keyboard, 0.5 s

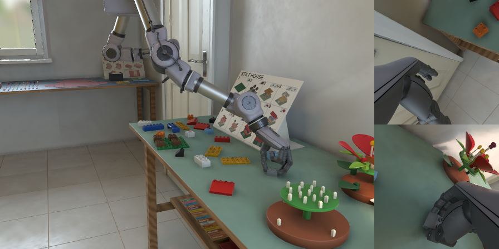R 274 410 974, -8 99 -11, 94 4 -35, 30, tips 15 22 124, 22 67 125, 5 68 125, -11 40 66, -27 37 59. L -82 277 1858, -50 85 19, -87 -48 -14, 96, tips 15 12 123, 26 -105 124, 5 -106 125, -16 -106 122, -39 -101 104. Base. Camera 428, 0 26 97, 100 0 0

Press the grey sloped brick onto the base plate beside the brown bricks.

R> a6 r24 w4 e1 x19 thumb 4 36 -15 index -2 -17 -6 middle 0 -18 -8 ring 0 0 -5 little 0 0 -3
